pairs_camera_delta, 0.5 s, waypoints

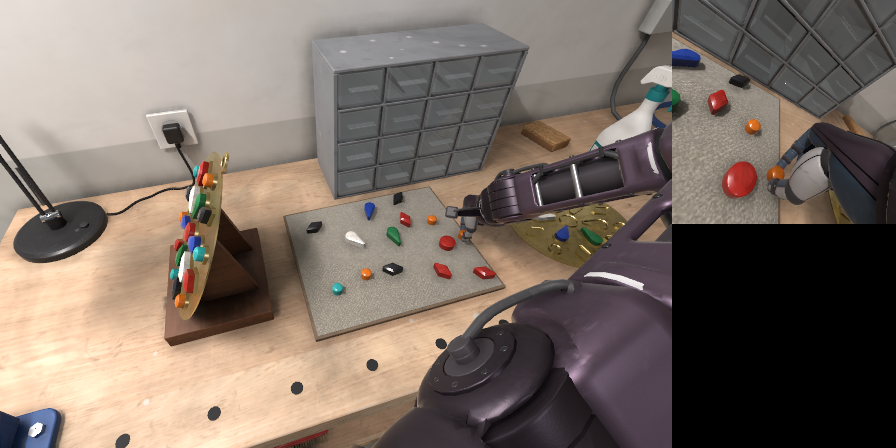R 263 15 679, 0 69 72, 16 -71 68, 6, tips 12 25 105, 13 51 106, 6 37 59, -8 34 53, -17 33 48. Base. Head -43 46. Camera 1408, 0 -69 -72

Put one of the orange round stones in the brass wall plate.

position x=+6 y=-11 z=-12 grip=-6 thumb thumb_x=+1 thumb_y=+16 thumb_z=-5 index index_x=+2 index_y=-15 index_z=-6 middle middle_x=+0 middle_y=+0 middle_z=-5 ring ring_x=+0 ring_y=+0 ring_z=-3 little little_x=+0 little_y=+0 little_z=-3 | base forward=+0 left=+0 turn_left=+0.0 | head pan=+0.1 tilt=+0.0
